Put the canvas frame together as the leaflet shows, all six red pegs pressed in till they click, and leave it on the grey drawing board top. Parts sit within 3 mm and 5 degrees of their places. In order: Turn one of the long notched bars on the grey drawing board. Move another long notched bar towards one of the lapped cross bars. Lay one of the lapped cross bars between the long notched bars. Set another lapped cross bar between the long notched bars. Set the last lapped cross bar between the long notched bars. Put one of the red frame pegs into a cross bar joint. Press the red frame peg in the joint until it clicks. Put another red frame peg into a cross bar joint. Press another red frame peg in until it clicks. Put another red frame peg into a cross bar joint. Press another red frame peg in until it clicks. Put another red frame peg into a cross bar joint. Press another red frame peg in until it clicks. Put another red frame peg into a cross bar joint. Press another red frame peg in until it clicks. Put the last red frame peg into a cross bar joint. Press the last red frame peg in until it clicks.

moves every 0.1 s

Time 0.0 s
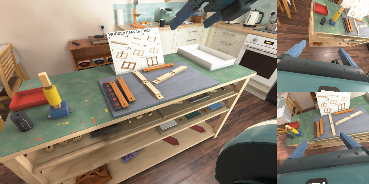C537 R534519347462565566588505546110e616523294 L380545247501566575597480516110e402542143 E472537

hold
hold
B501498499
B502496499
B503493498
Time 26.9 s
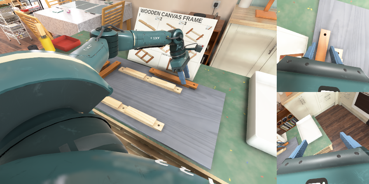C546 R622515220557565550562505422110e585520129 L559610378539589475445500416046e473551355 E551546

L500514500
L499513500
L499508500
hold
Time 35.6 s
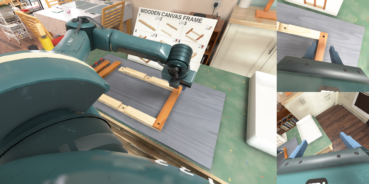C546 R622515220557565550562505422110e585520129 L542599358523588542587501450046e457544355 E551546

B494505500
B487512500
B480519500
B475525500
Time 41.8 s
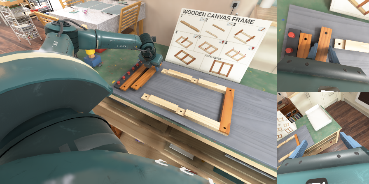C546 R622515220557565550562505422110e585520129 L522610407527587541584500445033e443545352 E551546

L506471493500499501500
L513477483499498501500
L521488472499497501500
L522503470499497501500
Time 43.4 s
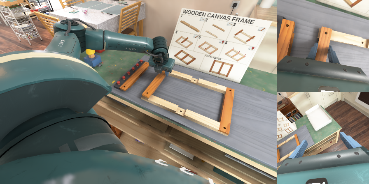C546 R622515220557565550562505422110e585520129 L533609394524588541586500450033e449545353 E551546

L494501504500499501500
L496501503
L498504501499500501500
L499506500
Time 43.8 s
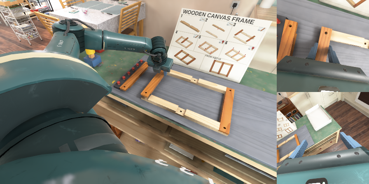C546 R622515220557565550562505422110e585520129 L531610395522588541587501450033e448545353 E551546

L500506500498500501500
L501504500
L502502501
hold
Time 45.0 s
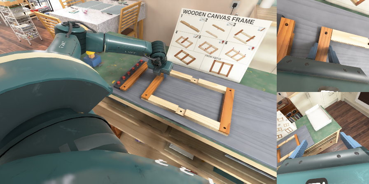C546 R622515220557565550562505422110e585520129 L532613395523587543587501450033e449546353 E551546

hold
hold
hold
L499501500500500500513
hold
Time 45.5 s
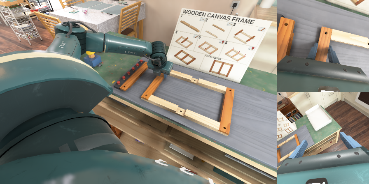C546 R622515220557565550562505422110e585520129 L532613395524587543587501450036e449546353 E551546

L500500500
hold
hold
hold
L500494500
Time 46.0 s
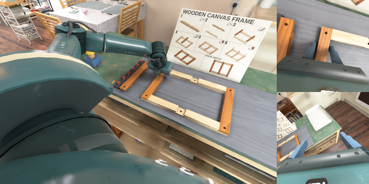C546 R622515220557565550562505422110e585520129 L532613395523587543587501450046e449546353 E551546

L499486500
L497475502
L492470504500500500495
L483471507
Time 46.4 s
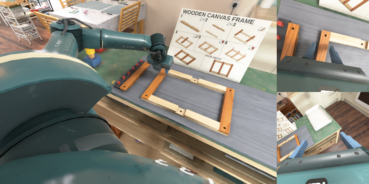C546 R622515220557565550562505422110e585520129 L530605396524587543587501450046e446544353 E551546

L472478511
L461487516500501500500
L455497517
L457505517
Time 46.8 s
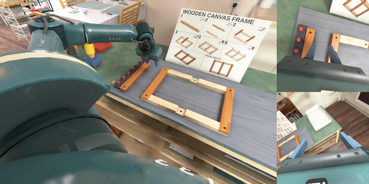C546 R622515220557565550562505422110e585520129 L516599401524587542586501449041e434541348 E551546

L464511514
L477514509
L489514504
L497509501
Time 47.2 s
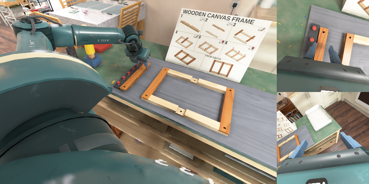C546 R622515220557565550562505422110e585520129 L505604405524588542586501449041e428541345 E551546

L499504500
hold
hold
hold
L500505500
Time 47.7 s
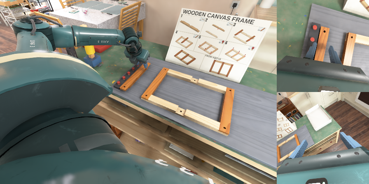C546 R622515220557565550562505422110e585520129 L505605405524587542586501449041e428541345 E551546

L499511500
L499515500
L501514499500500499500
L505509497
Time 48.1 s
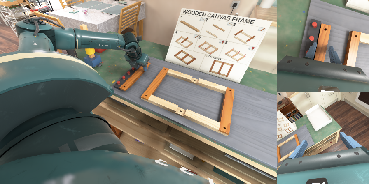C546 R622515220557565550562505422110e585520129 L505610405525587542586500449041e429542346 E551546

L508504495
L507501496
L503502498
L501503500
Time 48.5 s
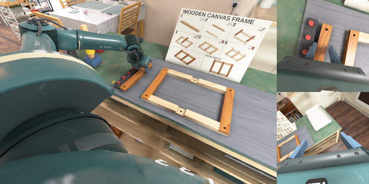C546 R622515220557565550562505422110e585520129 L507611404525587542586500449041e430543346 E551546

L500505500
L500506500
L500506500
hold
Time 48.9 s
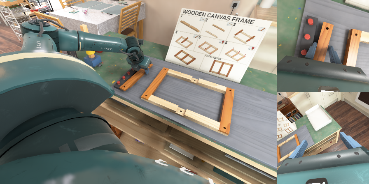C546 R622515220557565550562505422110e585520129 L507613404525587542586500449041e431543347 E551546

L500501500
hold
L500500500500500500460
hold
hold
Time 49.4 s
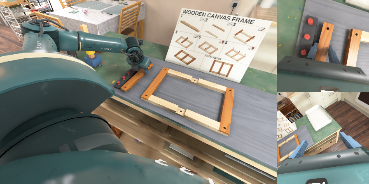C546 R622515220557565550562505422110e585520129 L507613404525587542586500449033e431543347 E551546

hold
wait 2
L500493500
L500485500
L502478499
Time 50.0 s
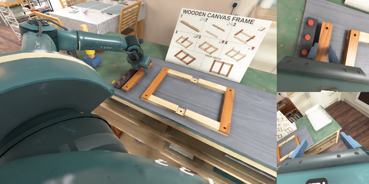C546 R622515220557565550562505422110e585520129 L507611404525587542586500449033e430543346 E551546

L508476495
L520479489
L533484482500500501500e518497511
L542491476e528501513
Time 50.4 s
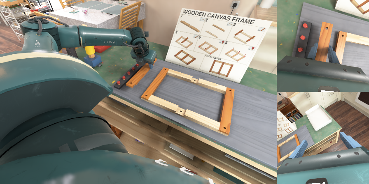C546 R622515220557565550562505422110e585520129 L515603399524587542586500449033e433542348 E551546

L547495473e533504514
L548500471499500501500e538505514
L549500472e542503513
L549500472499500500500
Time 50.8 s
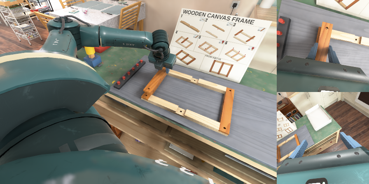C546 R622515220557565550562505422110e585520129 L534601388523588542586501450033e448543353 E551546

L549501471
L549502471
L547504473500500501500
L544509475
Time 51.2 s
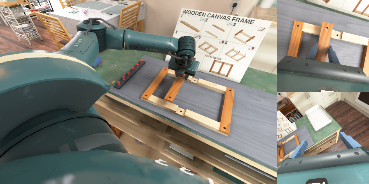C546 R622515220557565550562505422110e585520129 L555602377523588542586501450033e467546356 E551546

L538514478e541506497
L525516485
L513514492
L503509497499500500500
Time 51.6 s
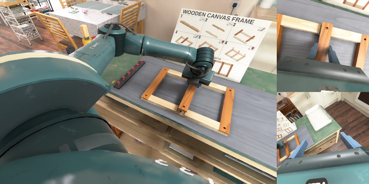C546 R622515220557565550562505422110e585520129 L566608370522588542586502450033e480548354 E551546

hold
hold
L500500500
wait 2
L499499501498500495500
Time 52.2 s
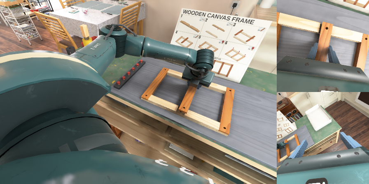C546 R622515220557565550562505422110e585520129 L566609370523588542586502450033e480549354 E551546

L498499501496500491500
L497501502494499489500
L498502501493499490500
L499503501495500494500
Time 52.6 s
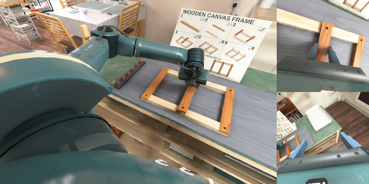C546 R622515220557565550562505422110e585520129 L566609371534587535586486451033e473550355 E551546

L499504500
L501502500
L501500501
L501500501501500500500
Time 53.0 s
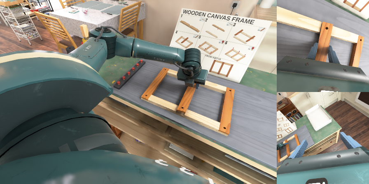C546 R622515220557565550562505422110e585520129 L565610371536587534586484451033e472551355 E551546

L500500501501500499500
L500501500502500499500
L499501500502500499500
L499501500
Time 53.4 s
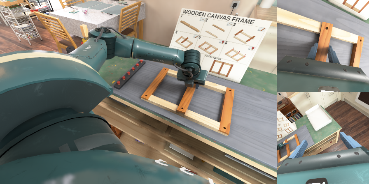C546 R622515220557565550562505422110e585520129 L566611371537586536585484450033e471551355 E551546

L497501501
L497500501501500502500
L498501501502500504500
L500502500504500508500
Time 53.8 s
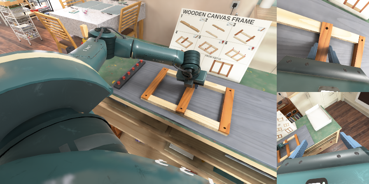C546 R622515220557565550562505422110e585520129 L565611372535586537586487450033e472551355 E551546

L500503500506500510500
L500503500506500509500
L500505500503500506500
L500506499
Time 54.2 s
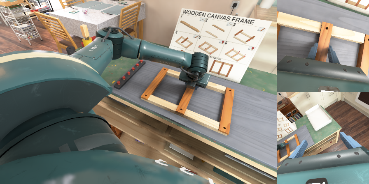C546 R622515220557565550562505422110e585520129 L565611372525586544587500450033e478551355 E551546

L501506499
L501506499499500501500
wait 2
L500501499
L501497499
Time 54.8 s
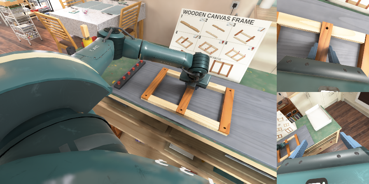C546 R622515220557565550562505422110e585520129 L565611372525586545587501450033e478551354 E551546

L501491499
L501487499
L502490497499500501500
L504495496
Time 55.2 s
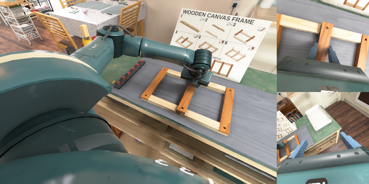C546 R622515220557565550562505422110e585520129 L565608371524587543587501450033e479549355 E551546

hold
hold
hold
L500500500499500500500
hold
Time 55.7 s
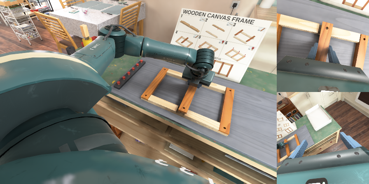C546 R622515220557565550562505422110e585520129 L566607370523587543586501450033e480549354 E551546

hold
hold
L499501500498500498500e496497501
L498503500496499496500
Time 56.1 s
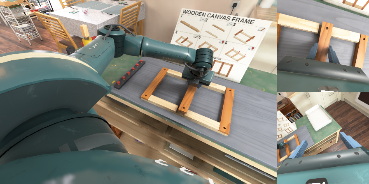C546 R622515220557565550562505422110e585520129 L566608370525588541587499450033e479549354 E551546

L497503501495499495500
L497504501495499495500
L498504501494500494500
L498503501494500493500
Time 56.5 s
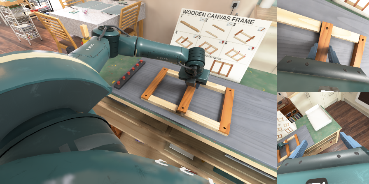C546 R622515220557565550562505422110e585520129 L565610371532588534586488451033e474550355 E551546

L499503501495500495500
L499503501
L501502501
L502501502
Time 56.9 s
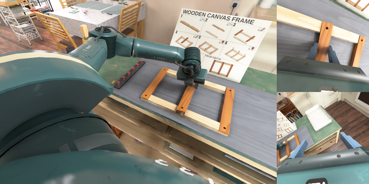C546 R622515220557565550562505422110e585520129 L565611371534588531586484452033e472551355 E551546

L501500501501500499500
L500500500502500499500
L500500500502500499500
L500501500502500499500
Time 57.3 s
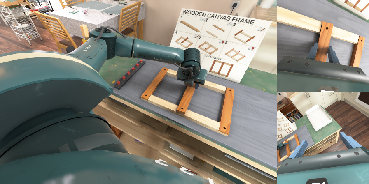C546 R622515220557565550562505422110e585520129 L565611371536587534586484451033e472551355 E551546

L499501500
L497501501
L497500501500500501500
L498501500502500504500
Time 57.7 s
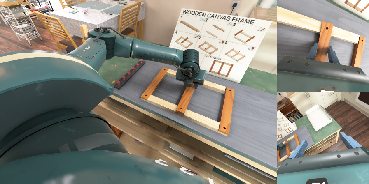C546 R622515220557565550562505422110e585520129 L564611372535587535586485451033e471551355 E551546

L499502500504500508500
L500503500506500511500
L501503500505500509500
L502504499504501506500
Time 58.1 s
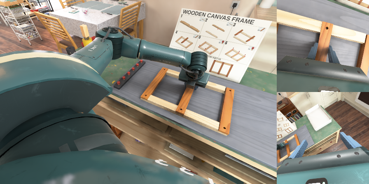C546 R622515220557565550562505422110e585520129 L564612372524588541587499451033e477551354 E551546

L502504499
L502503499
hold
hold
hold
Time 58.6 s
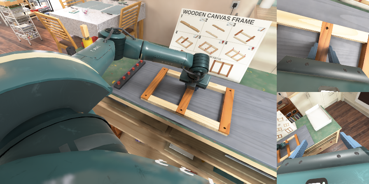C546 R622515220557565550562505422110e585520129 L565613371523588542586501450033e479551354 E551546

L500501499500500500513
hold
hold
hold
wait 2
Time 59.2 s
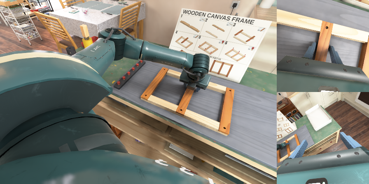C546 R622515220557565550562505422110e585520129 L565614371523588542586501450046e479551354 E551546

L500493501
L500485501
L496475501
L490469501500500500480
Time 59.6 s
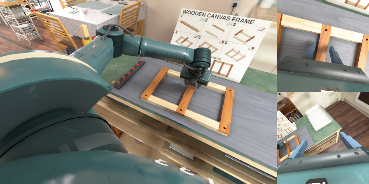C546 R622515220557565550562505422110e585520129 L564606371523588542587501450046e478549355 E551546

L477469502
L465475502
L454484503e452487501
L449491504
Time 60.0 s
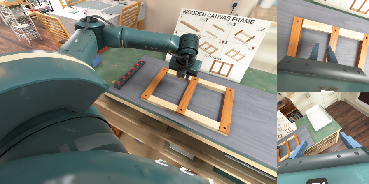C546 R622515220557565550562505422110e585520129 L549597372524588542586501450026e464544356 E551546

L447497504499500500500
L446499504
L447500503
L446500503
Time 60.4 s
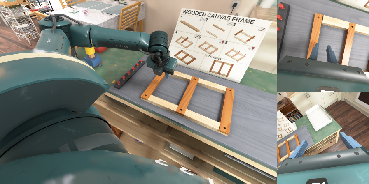C546 R622515220557565550562505422110e585520129 L526597374524588541586500450026e441542351 E551546

L446501504
L446501504
L446500504
L446500504
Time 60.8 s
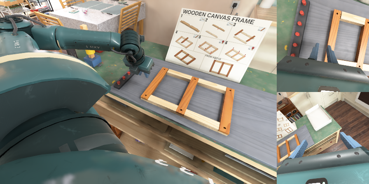C546 R622515220557565550562505422110e585520129 L504597375524588541586500450026e420539340 E551546

L447501504499500501500
L448503504e464494462
L451507503
L457510503500499500500
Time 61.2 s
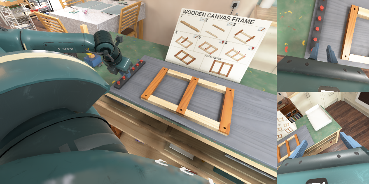C546 R622515220557565550562505422110e585520129 L483599376523589540586500449026e405536324 E551546

L470513502
L485513501
L495509501
hold
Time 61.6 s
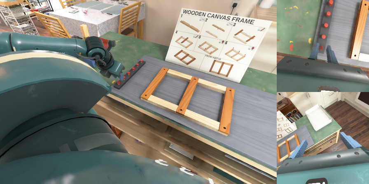C546 R622515220557565550562505422110e585520129 L477603377523589540587500450026e402534319 E551546

L500500500
hold
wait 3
L500504500
L499508500
